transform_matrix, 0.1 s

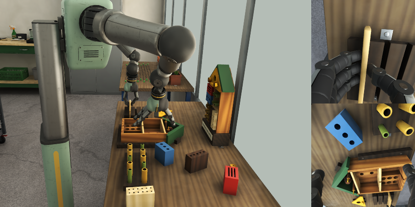R 313 -196 182, 10 29 -95, -94 33 1, 126, tips 0 -75 145, 23 95 135, 0 74 147, -23 95 135. L 357 404 64, -7 2 -100, 96 -26 -7, 3, tips 0 12 145, 23 -9 147, 0 -9 147, -23 -9 147. Base. Camera -92 -1209 659, 34 88 -33, 94 -35 4
right matrix: -0.317 -0.943 0.098 0.313 -0.896 0.332 0.295 -0.196 -0.310 0.006 -0.951 0.182; gripper: 0.126; thumb: 0.000 -0.075 0.145; index: 0.023 0.095 0.135; middle: 0.000 0.074 0.147; ring: -0.023 0.095 0.135
left matrix: 0.263 0.962 -0.068 0.357 0.965 -0.262 0.021 0.404 0.002 -0.071 -0.997 0.064; gripper: 0.003; thumb: 0.000 0.012 0.145; index: 0.023 -0.009 0.147; middle: 0.000 -0.009 0.147; ring: -0.023 -0.009 0.147
base: 0.000 0.000 0.000

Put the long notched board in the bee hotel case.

right matrix: -0.317 -0.943 0.098 0.313 -0.896 0.331 0.295 -0.196 -0.311 0.005 -0.950 0.182; index: 0.023 0.099 0.132; ring: -0.023 0.099 0.132
left matrix: 0.263 0.963 -0.067 0.357 0.965 -0.262 0.020 0.404 0.002 -0.070 -0.998 0.086; gripper: 0.000; thumb: 0.000 -0.010 0.133; index: 0.023 0.002 0.141; middle: 0.000 0.005 0.141; ring: -0.023 0.002 0.141
